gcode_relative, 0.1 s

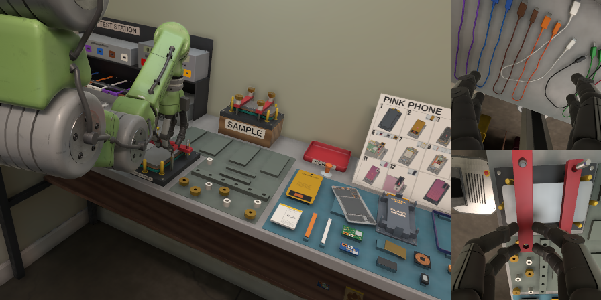R 473 -40 96, 0 0 -100, 99 11 0, 16, tips 18 -16 146, 18 16 146, -18 16 146, -18 -16 146. L 496 480 145, 0 0 -100, 50 -87 0, 126, tips 18 74 147, 18 -74 147, -18 -74 147, -18 74 147. Base. Camera -122 -545 498, 77 43 -46, 54 -84 11

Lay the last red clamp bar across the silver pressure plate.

T1 G91 G1 X0.3 Y-0.2 Z-4.0 A0.0 B0.0 C0.0 S0.9
T1 M100 (index) 0.0 -1.0 0.0
